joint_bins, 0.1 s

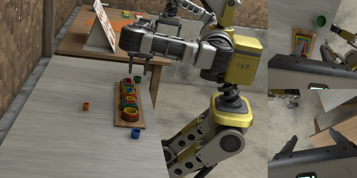R joints 120 96 -97 127 -79 110 -56, 279 -390 171, 0 0 -100, 100 -1 0, 110. L joints 94 14 -92 106 -87 88 18, 350 -14 84, 0 0 -100, -97 -26 0, 56. Torso joints 332. Base. Camera 158 1306 581, 13 -91 -40, -97 -21 14

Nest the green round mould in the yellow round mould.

128 128 128 128 128 128 128 255 126 115 127 115 127 127 128 130 128 128 128 128
